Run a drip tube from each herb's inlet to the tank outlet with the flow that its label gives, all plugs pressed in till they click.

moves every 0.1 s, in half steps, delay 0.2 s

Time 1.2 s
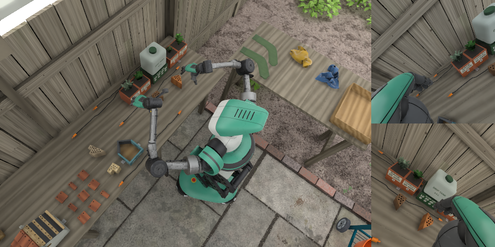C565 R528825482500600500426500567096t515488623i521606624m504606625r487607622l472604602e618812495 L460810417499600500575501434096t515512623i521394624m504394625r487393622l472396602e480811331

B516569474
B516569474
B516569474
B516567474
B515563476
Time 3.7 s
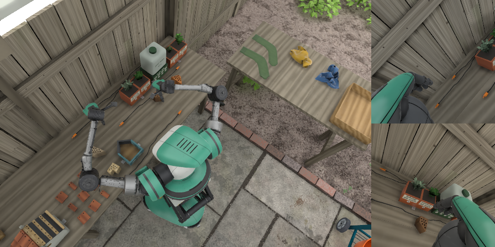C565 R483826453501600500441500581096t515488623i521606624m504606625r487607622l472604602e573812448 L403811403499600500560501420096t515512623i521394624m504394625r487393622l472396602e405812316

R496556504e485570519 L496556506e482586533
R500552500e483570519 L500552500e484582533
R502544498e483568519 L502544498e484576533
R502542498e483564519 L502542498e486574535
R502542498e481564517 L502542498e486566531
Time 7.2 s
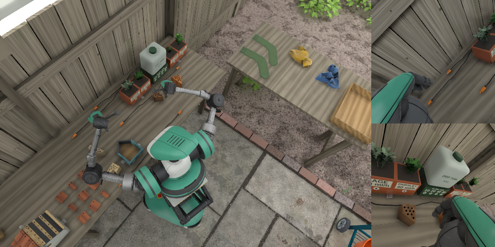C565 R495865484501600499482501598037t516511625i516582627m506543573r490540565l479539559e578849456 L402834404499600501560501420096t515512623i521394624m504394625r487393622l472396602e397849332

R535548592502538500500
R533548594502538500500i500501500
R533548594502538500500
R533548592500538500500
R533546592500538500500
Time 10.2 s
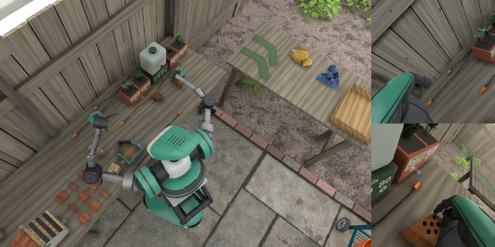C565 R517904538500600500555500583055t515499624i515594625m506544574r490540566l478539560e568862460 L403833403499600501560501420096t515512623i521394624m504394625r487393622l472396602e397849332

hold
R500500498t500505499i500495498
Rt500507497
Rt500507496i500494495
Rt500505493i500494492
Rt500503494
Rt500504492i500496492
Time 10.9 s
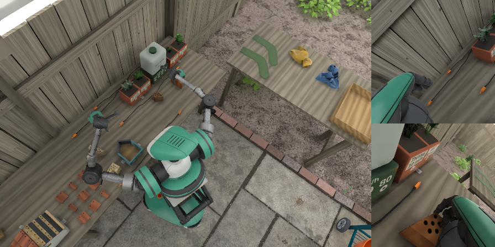C565 R517904537500600500555500583044t515507621i515587622m506544574r490540566l478539560e568862460 L403833403499600501560501420096t515512623i521394624m504394625r487393622l472396602e397849332

Rt500506491i500496492
Rt501506492i501495493
Rt500506494i501495495
Rt499502501i500498501
Rt499504502i500493501m500500498r500500498l501500498
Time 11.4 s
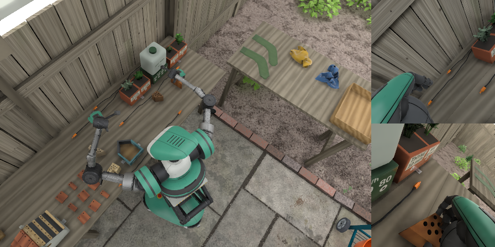C565 R517904537500600500555500583033t516514609i515581610m506544574r490540566l478539560e568862460 L403833403499600501560501420096t515512623i521394624m504394625r487393622l472396602e397849332

Rt499508502i501489500m500500497r500500497
R506496496500498500500t501510500i502488498m500500497l501500497
R511494491500496500500t501511498m500500497r500500497
R521494484500492500500m500500497r500500497l501500498
R525494480500488500500m500500497l500500498
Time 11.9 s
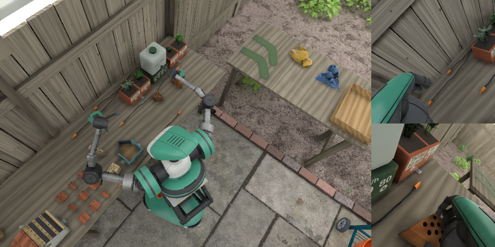C565 R518904537500600500554500584032t515514611i516579611m506544571r490540563l479539557e570862460 L403834403499600501560501420096t515512623i521394624m504394625r487393622l472396602e397849332

R525498482500488500500m500500497r500500497l500500498
R519500485500490500500
R513502489500494500500m500500497r500500497l500501498
R510502493
Rm500500497r500501498l500501498
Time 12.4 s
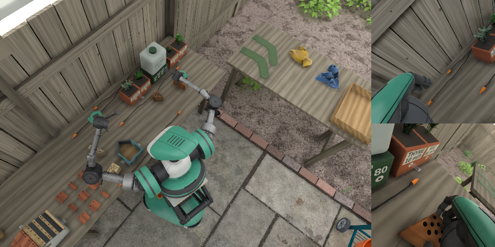C565 R523904533500600500547500588032t516514611i516579611m506544567r490540560l479539554e579863457 L403833403499600501560501420096t515512623i521394624m504394625r487393622l472396602e397849332

hold
Rm500501498r500501499l500501498
hold
R500500500t501508499i501492498
Rt500503500i500497500l500500501
Rt500500501i500500501m500499501l500499501
Rt500499503i500501503
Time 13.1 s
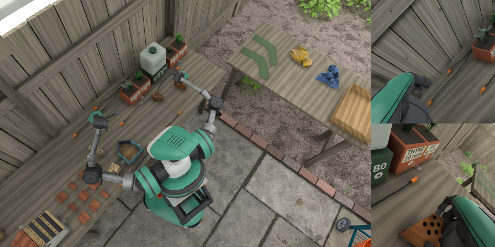C565 R524904532500600500546500589033t516514610i516579611m506545563r491541557l478541551e580863457 L403833403499600501560501420096t515512623i521394624m504394625r487393622l472396602e397849332

Rt499498504i500501504
Rt499498504i500502505
Rt499495507i500505509m500500502r500499502l501500501
Rt501495508i500506508m500500505l500500503
R502498498t501496506m500500506r500499506l500499503
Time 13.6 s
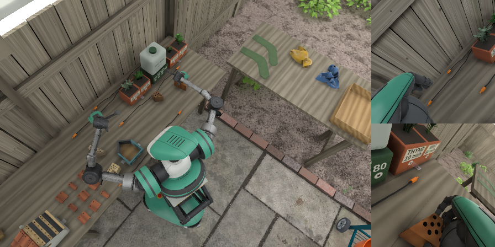C565 R524905532500600500546500589037t515511615i515583616m506544564r491541557l478540552e580863457 L403834403499600501560501420096t515512623i521394624m504394625r487393622l472396602e397849332

Rm500500506r500500504
R500496500t500498501m500500505l501498503
R500486500r500500502l501499503
R498470498m500500502
R485444487500502500500m500500501r499500502l500500502
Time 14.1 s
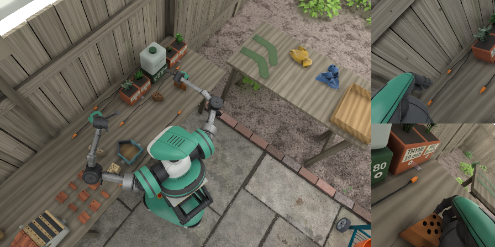C565 R524904532500600500546500589045t515506623i515588623m506543572r491540563l479539556e580862457 L403833403499600501560501420096t515512623i521394624m504394625r487393622l472396602e397849332

R466428472500506500500r499500502e474470506
R442444452500510500500
R423476437500512500500i500501500l500501501
R415498432500514498500r500500501
R415502432498516498500
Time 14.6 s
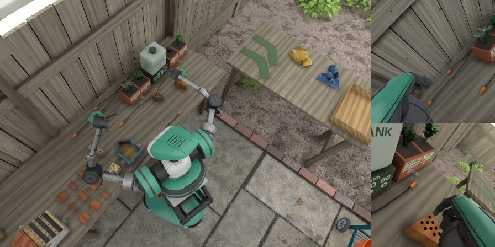C565 R515891525499600500551500586046t515505623i515588623m506543574r490540565l478538559e573857459 L403833403499600501560501420096t515512623i521394624m504394625r487393622l472396602e397849332

R415504430498516500500e430488505
R415504430498514500500e430470499
R415502430500514500500e425458493
R417500434500514500500e423456487
R432500445498512500500e433462485
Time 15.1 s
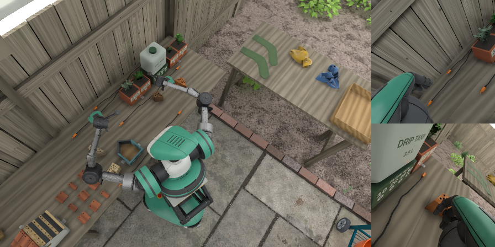C565 R492892507500600500562500578046t515505623i515589623m506543574r490540566l478539559e554852460 L403833403499600501560501420096t515512623i521394624m504394625r487393622l472396602e397849332

R453500459498508500500e451476487
R476500480500504500500e473486492 L502498500
R494500494500502500500
hold
hold
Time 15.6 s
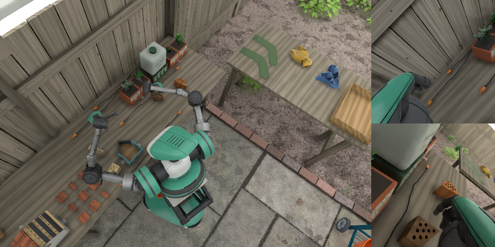C565 R478892497500600500568499573046t515505623i515589623m506543574r490540566l478539559e543846457 L403833403499600501560501420096t515512623i521394624m504394625r487393622l472396602e397849332

R500514500t500499501i500503502e500498500
R498532500t500495502i499505502e500494498
R498544500498500500500i500504502e496496498
R500546500e498498498
R502540500e500502500
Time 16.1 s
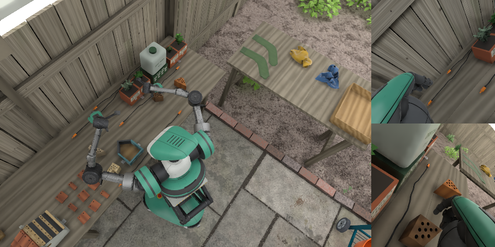C565 R478896497500600500568500573051t515502624i515593625m506543574r490540566l478539559e543845457 L403833403499600501560501420096t515512623i521394624m504394625r487393622l472396602e397849332

R500528498
R500516498
R500504500
hold
hold
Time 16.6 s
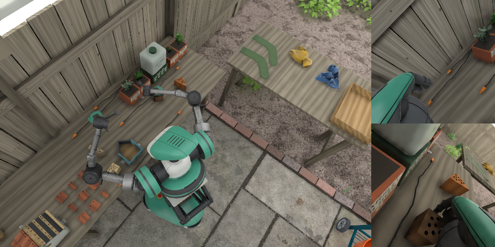C565 R478904497500600500569500573054t515500625i515594626m506543574r490540566l478539559e542846457 L403833403499600501560501420096t515512623i521394624m504394625r487393622l472396602e397849332

Rt500502500i500499500
R500500500500500502500t500504499i500497499
hold
R500498500t500505496i500497498
Rt500505493i500494493
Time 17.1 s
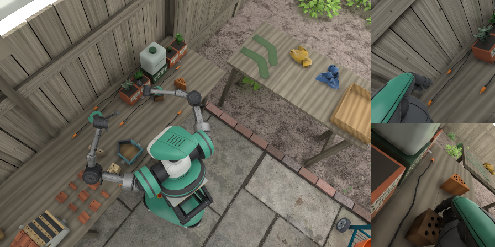C565 R478905497499600500569501573049t515503624i515591625m506543574r490540566l478539559e543846457 L403833403499600501560501420096t515512623i521394624m504394625r487393622l472396602e397849332

Rt500504493i500494492
Rt500503494i500495492
Rt500505491i500496492
Rt500506491i500496492
Rt500505492i500496492
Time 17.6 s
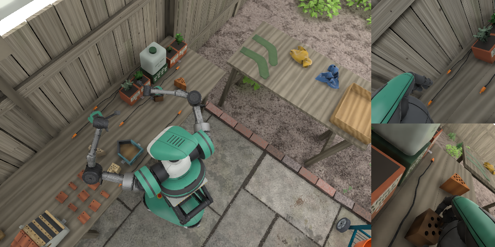C565 R478904497499600500569501573038t515510615i515583615m506543574r490540566l478539559e543846457 L403833403499600501560501420096t515512623i521394624m504394625r487393622l472396602e397849332

Rt500502499i500500501
Rt500503502i500496502r500500499l501500499
Rt500506502i501491502m500500497r500500497l501500497
R502498498t500510500i501487498
R506498496t500511498m500500497r500500497
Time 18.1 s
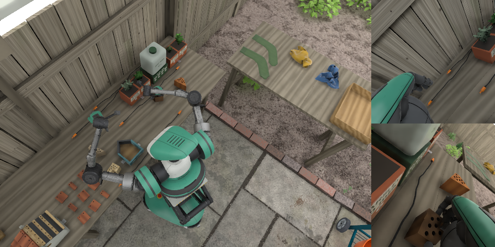C565 R478904497499600500569501573033t515514610i515580612m506544573r490540565l479539558e543846457 L403833403499600501560501420096t515512623i521394624m504394625r487393622l472396602e397849332

R509494489500504500500m500500497r500500497l501500498
R515494479502512500500m500500497l501501498e508486497
R518494473502518500500m500500497r500500497l501501498e506480496
R518496475500516498500m500500497r500500497l500500498e504478494
R517502479498512498500e502484496
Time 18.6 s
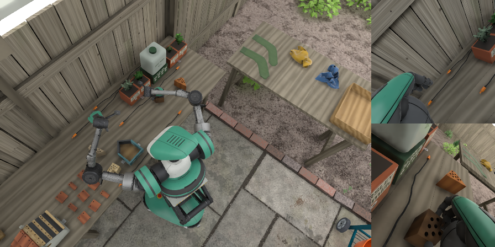C565 R481904493499600501574500568032t515514610i515579612m506544568r490540561l479540555e544844457 L403833403499600501560501420096t515512623i521394624m504394625r487393622l472396602e397849332

R511502485500508500500m500500497r500501497l500500498e502484496
R507508489e500492498
R504504496t501510499m500500497l500501498
hold
Rm500501498r500501499l500501499
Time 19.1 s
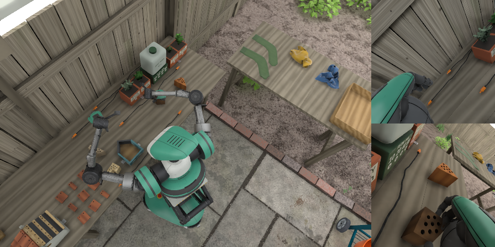C565 R483904490500600501578500563032t515515610i515579612m506544564r490541557l479540552e545840456 L403834403499600501560501420096t515512623i521394624m504394625r487393622l472396602e397849332

hold
R500502500t500508499i501492498
Rt500503500i500497500
Rt500500501i500500501m500499501r500499501
Rt500499503i500501503
Rt500499503i500502504
Rt499498505i500502505
Rt499496507i500505509m500500502r500500501l500499501
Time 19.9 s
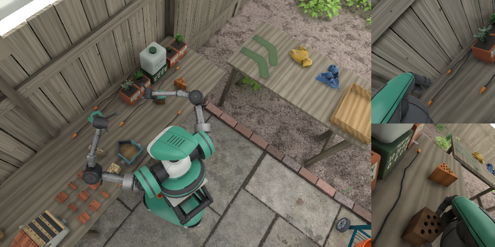C565 R483904490500600500578500563035t515512612i515582615m506544563r490540557l478541551e545841456 L403833403499600501560501420096t515512623i521394624m504394625r487393622l472396602e397849332

Rt500493510i500506508m500500506r500500504l501498503
Rt500495507m500499507r500499504l501498505
Ri500502501m500500506r500500506l500499504
R500498500t500498501m500500505
R500490500m500501504r500501503l500500502
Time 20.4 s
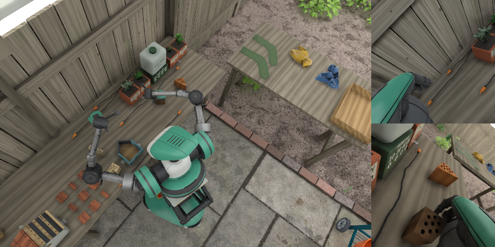C565 R483904490500600500578500563045t515506623i515588624m506543570r491540562l479539556e545841456 L403833403499600501560501420096t515512623i521394624m504394625r487393622l472396602e397849332

R500478498r500500502
R500456498l501500502
R500440500e501468488
R502444500l500500502e499460484
R502458500e499468486
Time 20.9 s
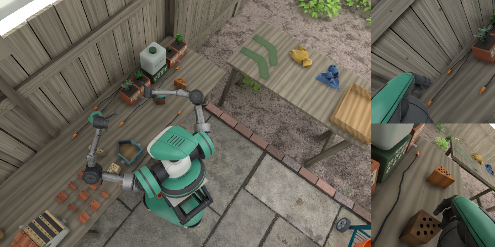C565 R483896490499600500578500563047t515504623i515589624m506544574r491540565l479539558e545837455 L403833403499600501560501420096t515512623i521394624m504394625r487393622l472396602e397849332

R500476500e500486494
hold
hold
hold
R491502493500492500500t500501498i500497495 L487506483504500496500e496506468
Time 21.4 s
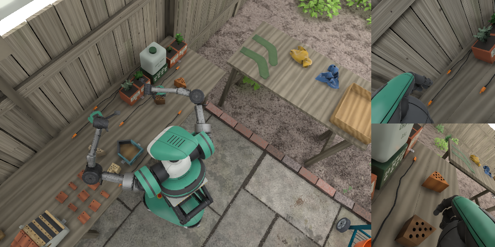C565 R483891490499600500578500563047t515504623i515589624m506544574r491540566l479539560e545833453 L403833403499600501560501420096t515512623i521394624m504394625r487393622l472396602e397849331

R479504483500482502500t500506493i500492487 L469514464505500490500e493512436
R466508472502474502500t501512484i501489484 L452522441509500485500e497516402
R458510469504468504500t501511485i501490489 L443524430513500483500e504522389
R456512467504464504500t501511489i502490495 L445526432513500483500e509530403
R458514467502464504500t501507498i500501500 L454524443511500483500e511530427
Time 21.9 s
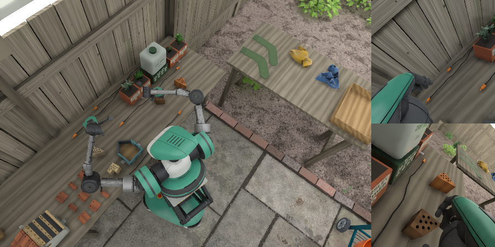C565 R476892486498600502566500575030t516515610i516577608m506544574r491540566l479539560e544833453 L394838393509599507559500420096t515512623i521394624m504394625r487393622l472396602e396852313

R456514469500464506500t500509497i501492497m500500499r499500499l500500499 L465518460507500487500e510518449
R456512469500464506500t500500499i500498500m500499500r499500501l501500500 L476510474506500494500
R456512467502464506500t500501500i500495500 L489504487
R456512467502464506500m500500501r500500501 L498500494
R456512467500464504500i500499500 L500500498500500498500
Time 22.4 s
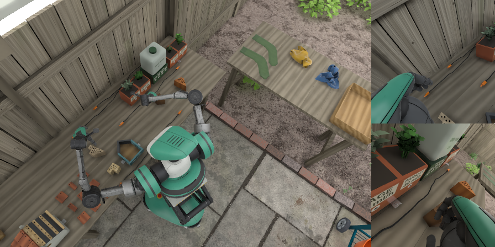C565 R464896477494600502537500593019t516522606i517570607m506543574r490540566l479539559e542833453 L386842384518598513559500419096t515512623i521394624m504394625r487393622l472396602e398856300

R458512469500464504500t500502499i500496499 L500500500
R456512469500464506500t500501500i500501500e494500498 L500500500500500500500
R456514467500464506500i500501500
R456512467500464506500
R456512469500466506500 L500500500
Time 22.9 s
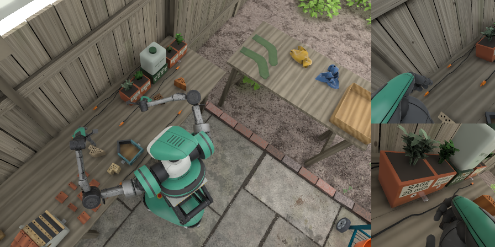C565 R452900469490599500505501600017t516524607i517569607m506544575r490540566l479539560e539834452 L386842384518597513559500419096t515512623i521394624m504394625r487393622l472396602e398856300

R456512469500466506500
R456512467498464506500
R456512467498464506500
R456512469498464506500
R456514469498464506500
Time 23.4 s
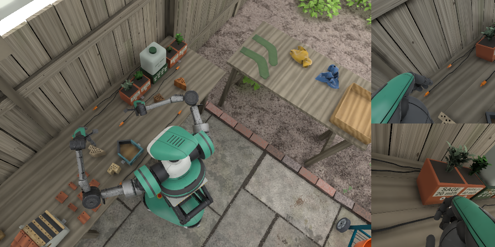C565 R439903461486599496472500596018t516524607i517570608m506544575r490540566l479539560e536837453 L386842384518597513559500419096t515512623i521394624m504394625r487393622l472396602e398856300

R454512469498464506500
R454512469498464504500
R456512469496464504500
R456514469496464504500
R456514469496466506500
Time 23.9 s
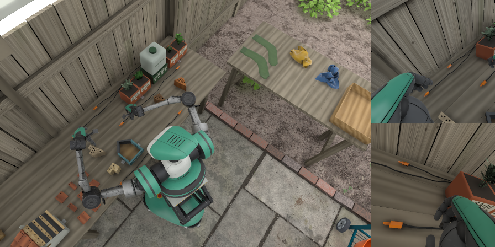C565 R427907453485598489442501582018t516524607i517570608m506544575r490540566l479539560e531842453 L386842384518597513559500419096t515512623i521394624m504394625r487393622l472396602e398856300

R462514473496470506500
R470514478498474504500e482514495
R479510483498480502500
R485508489498486502500
R494506494
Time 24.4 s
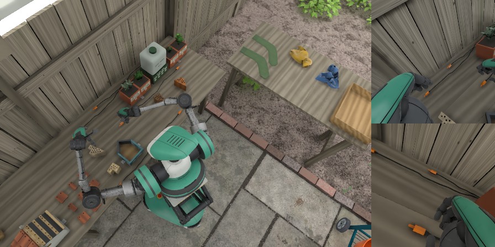C565 R418911447486598483424500565018t516524607i517570608m506544575r490540566l479539560e527847452 L386842384518597513559500419096t515512623i521394624m504394625r487393622l472396602e398856300

hold
R500500500
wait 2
R502504500
R502508498
R500510496
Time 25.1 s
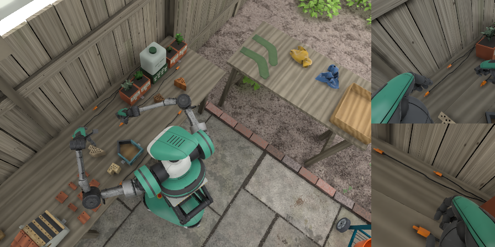C565 R416912445486597482421500561018t516524607i517570608m506544575r490540566l479539560e525848452 L386842384518597513559500419096t515512623i521394624m504394625r487393622l472396602e398856300

R500510496
R502510496
R502510496
R500510496
R500510496
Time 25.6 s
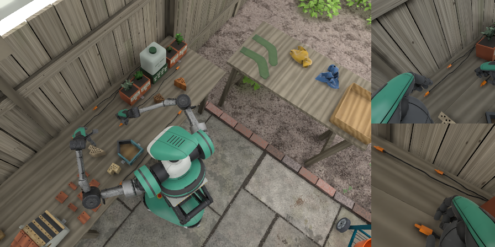C565 R416915445486597482421500561018t516524607i517570608m506544575r490540566l479539560e525850452 L386842384518597513559500419096t515512623i521394624m504394625r487393622l472396602e398856300

R500510496
R500510496
R500510498
R502512498
R502512498
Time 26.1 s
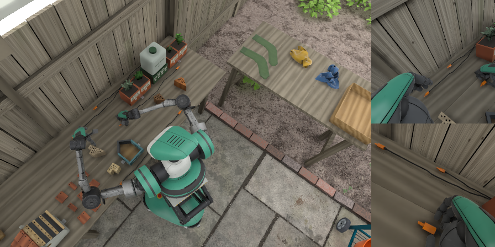C565 R416918444486597482421500561018t516524607i517570608m506544575r490540566l479539560e524851452 L386842384518597513559500419096t515512623i521394624m504394625r487393622l472396602e398856300

R500510498
R500510500
R500510500502500500500
R500512500
R500498500500500500500
